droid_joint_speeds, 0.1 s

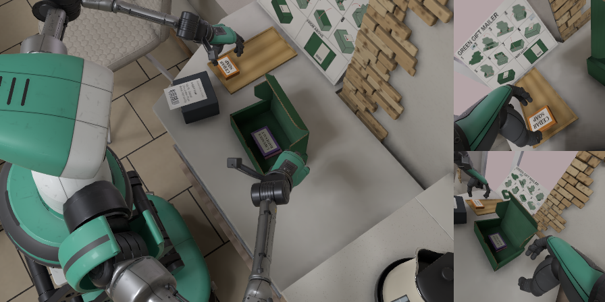R joints 144 67 -140 128 77 -35 42, 476 -159 917, 1 14 -99, 89 44 7, 45, tips 15 17 124, 24 77 125, 6 77 125, -10 40 66, -22 39 60. L joints 92 68 -98 106 52 -51 56, 563 291 803, -1 0 -100, -100 -3 1, 61, tips 15 -9 125, 24 -85 125, 7 -85 126, -10 -40 66, -21 -39 59. Torso joints 199. Base. Camera 186 -527 2041, 16 39 -90, 88 -48 -5

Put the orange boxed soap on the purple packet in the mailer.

[0.01, -0.01, 0.01, -0.02, 0.04, -0.01, -0.02, 0.53, 0.000, 0.000, 0.000, 0.000, 0.000, 0.000, 0.000, 0.000, 0.000, 0.000, 0.000, 0.000, 0.000, 0.000, 0.000, 0.31, -0.03, -0.35, -0.01, 0.06, 0.07, 0.07, 0.36, 0.000, 0.000, 0.000, 0.000, 0.000, 0.000, 0.000, 0.000, 0.000, 0.000, 0.000, 0.000, 0.000, 0.000, 0.000, -0.006, 0.000, 0.000, 0.00]
